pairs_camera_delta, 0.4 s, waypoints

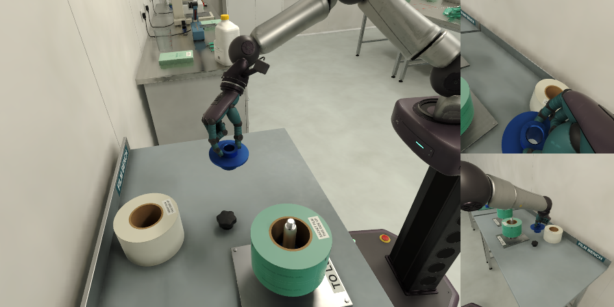R -4 -14 708, 24 92 31, -84 36 -40, 22, tips 14 21 124, 15 71 125, 7 45 63, -10 42 56, -22 42 51. Base. Camera 637, -6 -80 -59

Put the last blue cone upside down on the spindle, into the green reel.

position x=+77 y=+45 z=-144 rotation rx=-7.2 ry=-14.7 rz=-18.1 grip=-15 thumb thumb_x=+5 thumb_y=+38 thumb_z=-14 index index_x=+6 index_y=-38 index_z=-16 middle middle_x=+0 middle_y=+0 middle_z=+0 ring ring_x=+0 ring_y=+0 ring_z=+0 little little_x=+0 little_y=+0 little_z=+0 | base forward=+0 left=+0 turn_left=+0.0
